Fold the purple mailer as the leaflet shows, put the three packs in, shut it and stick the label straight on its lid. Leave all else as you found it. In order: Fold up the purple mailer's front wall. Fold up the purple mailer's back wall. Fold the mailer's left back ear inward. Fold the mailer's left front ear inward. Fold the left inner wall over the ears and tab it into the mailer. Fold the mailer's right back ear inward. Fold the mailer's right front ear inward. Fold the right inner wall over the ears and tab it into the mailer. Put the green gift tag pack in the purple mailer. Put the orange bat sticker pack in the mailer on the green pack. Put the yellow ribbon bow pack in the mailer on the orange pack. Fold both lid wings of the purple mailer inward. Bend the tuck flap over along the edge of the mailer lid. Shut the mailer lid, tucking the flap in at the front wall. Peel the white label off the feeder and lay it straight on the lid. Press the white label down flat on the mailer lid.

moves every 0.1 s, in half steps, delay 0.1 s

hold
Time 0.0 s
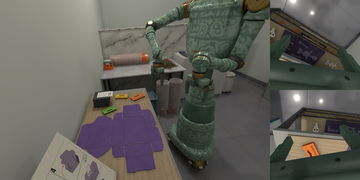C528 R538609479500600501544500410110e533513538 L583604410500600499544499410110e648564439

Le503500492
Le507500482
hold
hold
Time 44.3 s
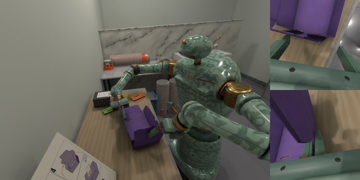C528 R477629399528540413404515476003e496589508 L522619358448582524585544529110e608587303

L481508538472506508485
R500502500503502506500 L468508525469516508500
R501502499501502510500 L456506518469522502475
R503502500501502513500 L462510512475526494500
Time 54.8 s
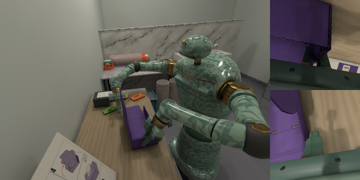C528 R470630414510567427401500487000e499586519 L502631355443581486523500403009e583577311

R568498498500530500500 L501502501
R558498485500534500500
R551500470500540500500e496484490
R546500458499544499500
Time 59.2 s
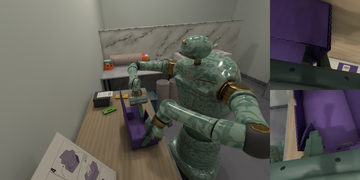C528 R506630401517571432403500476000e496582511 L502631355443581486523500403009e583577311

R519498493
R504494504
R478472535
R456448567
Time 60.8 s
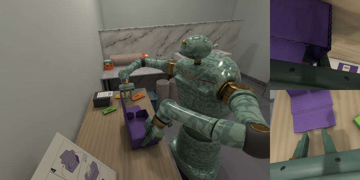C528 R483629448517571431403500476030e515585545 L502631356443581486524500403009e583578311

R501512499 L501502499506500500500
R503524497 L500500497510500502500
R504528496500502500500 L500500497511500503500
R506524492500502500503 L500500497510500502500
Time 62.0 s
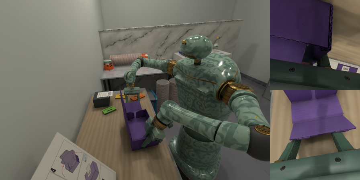C528 R493629434502578437404484478071e509580538 L502631355442581489522502403009e584578310

R553460457515504538500 L500502506499498499500
R550468451515506536515 L499502504499498499500
R539472443514512531500
R525474437512518524500e465436386 L500502503499500499500
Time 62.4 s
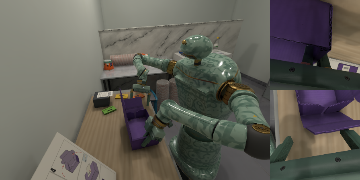C528 R503622424478582447409463480110e503569524 L502631355443581486524500403009e583578311

R520482431511522517500
R515490432511520514500
R508500445515508516500
R504508460521494522495
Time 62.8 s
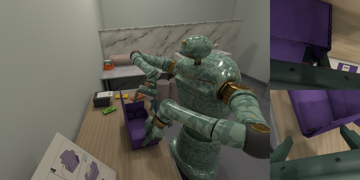C528 R506620410462582458413453487110e499558498 L502631355443581486524500403009e583577311

R500516472525484520500
R502518476527478516500
R503518483525472506500
R502518490524470499500
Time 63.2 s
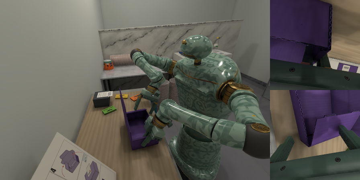C528 R506623405457585468422448466105e501554486 L502631355443581486524500403009e583577311

R497516503523464498500
R493514510523456500500
R487512518521450505500
R484510521520446509505
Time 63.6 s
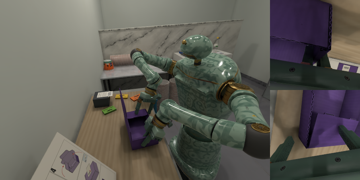C528 R504626406466589470438455436105e501554488 L502631355443581486523500403009e583577311

R478506521517444514500
R473504518517446517496
R470500509515448519500
R469498499514450520487
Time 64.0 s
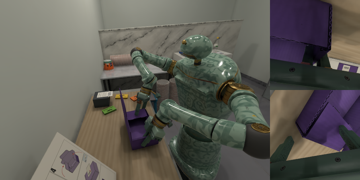C528 R499627410468589467474459413106e501553494 L502631355443581486524500403009e583578311

R466496491515452524500
R469494485521454527482
R475498483525460529500
R480504486525470529487e518470449
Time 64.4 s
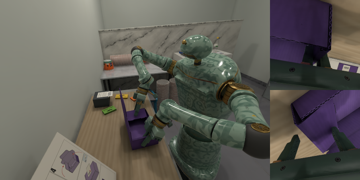C528 R493626407463587468512470405075e503549491 L502631355443581486524500403009e583578311

R485512487524482527500
R489520494521494524490
R490522504519500523500
R490520513519502520492
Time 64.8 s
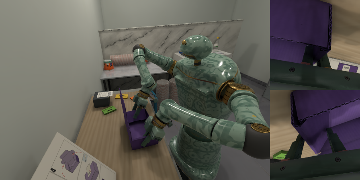C528 R490629406450583477524488404053e506545479 L502631356443581486524500403009e583578311

R491512517521502516500
R491506520521502513493
R493502518520502509500
R494500523518502505497
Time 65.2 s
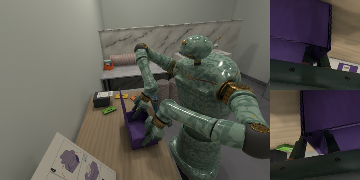C528 R489630408442580488524504403040e510543472 L502631356443581486524500403009e582578311

R492498527514502503500
R491500528510504502500
hold
R497502514
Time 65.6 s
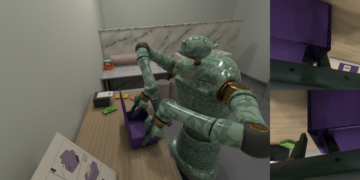C528 R488630411441580493524509403038e511541472 L501631356443581486524500403009e582578312

R497500508504502501500
hold
R497502508
hold
R498508510
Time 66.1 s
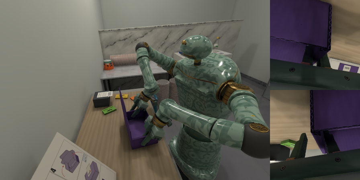C528 R488630411441580494524510403038e511541472 L501631356443581486524500403009e582578311

R497514511
R497522508
R498530507
R498530507
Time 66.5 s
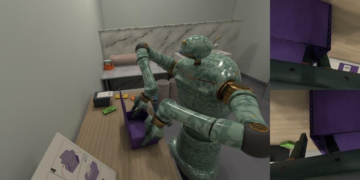C528 R488633411440580493524510403038e510543470 L502631356443581486524500403009e582577312

R498526507
R498522507
R498524507504502499500
hold
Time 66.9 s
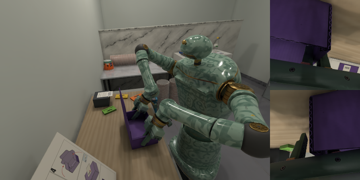C528 R488635411441581494524509403037e510544470 L502631356443581486524500403009e582578312

hold
R496518507
hold
hold
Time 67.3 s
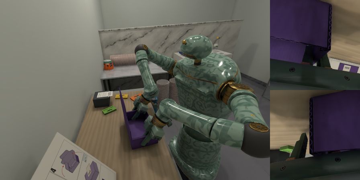C528 R488635411442582494524509403037e509544470 L502631356443581486524500403009e582578312

R507482493504502504503
R520446481 L502500493500500500510
R537420481 L502498493
R547422494 L503496497500500500529
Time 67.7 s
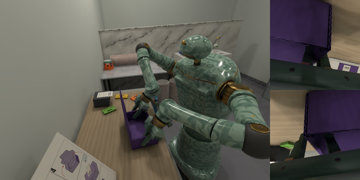C528 R492626408442581496523511403040e514539469 L502631355443581486524500403019e583578311

R544428511499504501500 L504488501
R534432523497510497511e519464534 L507482504
R512436547494522494500e498482558 L511478503
R489438572492536491511e483496580 L514476503
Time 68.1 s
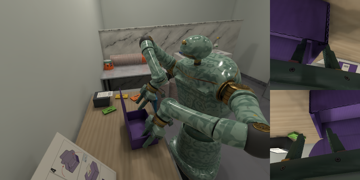C528 R499611413442582498515509402051e518531477 L503628356443581486523500403038e584576311

R472442589490546487500e474510594 L518472505
R462444593490550484510e481512596 L523468506500500500503
R448454590490550487500e482520587 L524464507
R434466581490548487509e486522572 L525464506
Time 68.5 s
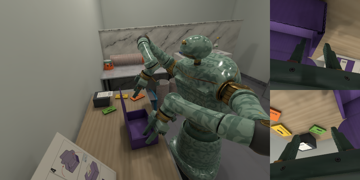C528 R491600432452587510482502402072e513533496 L507621357443581486523500403041e586572310

R415478568490546487500e488522551 L525466503501500499500
R404490556492544489509e485524528 L526470498503498497500
R403502538492544489500 L523474489506496497500
R406514518492544489508 L522480482510494499500
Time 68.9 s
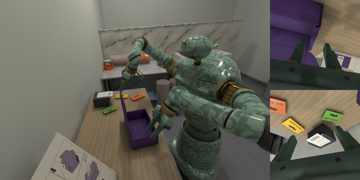C528 R472597444465592518451499413090e510538503 L513615356444582487525502403041e591569309

R415532484493542490500 L520486472514490497500
R424546453492540491508 L520492461516488496500
R432558435492538491500 L518498452520486495500
R438564432492536491504 L518502449523484495500
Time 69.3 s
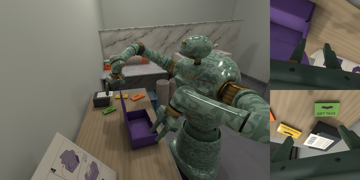C528 R456606436479596521428499431106e504548487 L517613349447584493533513406041e601572305

R444576448493530493500 L518502447524484496500
R457580470494522497500 L518502449521486496500
R475556488 L510500468513492499500
L504498490504496499500
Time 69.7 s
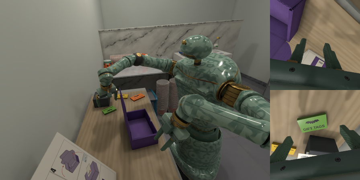C528 R447620429486597521417501444110e501560473 L520613339449586500542525413041e610576303

R499502501499500501500
hold
R500506503
R503524514
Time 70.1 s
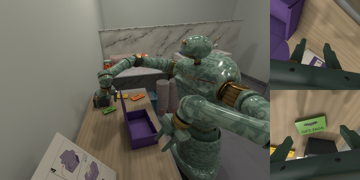C528 R447621429486597520417500444110e500561474 L520613339450586500543525413041e610576303

R507544527
R502554526
R497552517
R496548510 L501500499
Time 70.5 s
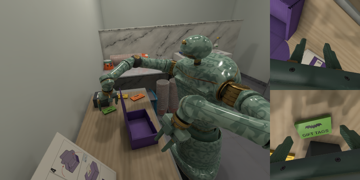C528 R447631433486597520417500444110e498565479 L520613339450586500543525413041e610576303

R496538507
R497522506
hold
hold
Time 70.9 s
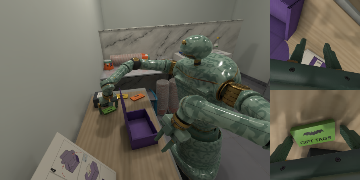C528 R446637434486597520417500444110e497568480 L520613338450586500543525413041e610576303

R501498501500500500497
hold
R500498500500500500497
hold
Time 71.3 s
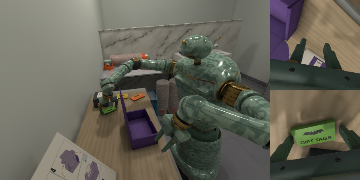C528 R446636434486597520417500444104e497568480 L520613338450586500543525413041e610576303

R503500500500500500497
hold
R501498501500500500497
hold
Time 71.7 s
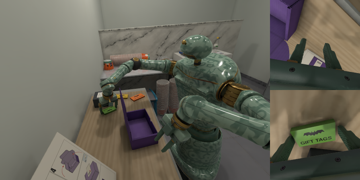C528 R446637434486597520417500444098e497568480 L520613338450586500543525413041e610576303

R500498500500500500497
hold
R501500501500500500497
hold
